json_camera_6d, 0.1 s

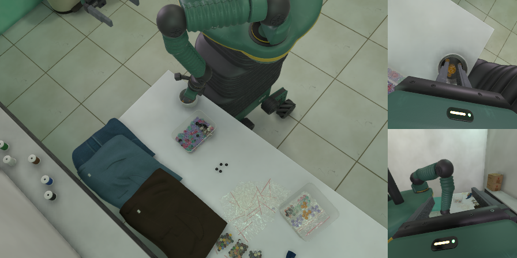R -232 -382 1104, 77 59 -25, -64 68 -35, 110. L -27 -144 1513, -23 25 94, 40 -86 32, 23. Camera 1367, -9 -39 -92
{"right": {"position": [-0.232, -0.382, 1.104], "rotation": [0.032, -0.429, -0.903, -0.640, 0.684, -0.348], "gripper": 0.110}, "left": {"position": [-0.027, -0.144, 1.513], "rotation": [-0.886, -0.455, -0.093, 0.405, -0.855, 0.324], "gripper": 0.023}}

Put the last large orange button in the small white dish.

{"right": {"position": [-0.232, -0.382, 1.104], "rotation": [0.034, -0.429, -0.903, -0.640, 0.684, -0.349], "gripper": 0.110}, "left": {"position": [-0.027, -0.144, 1.517], "rotation": [-0.886, -0.455, -0.093, 0.405, -0.855, 0.324], "gripper": 0.038}}
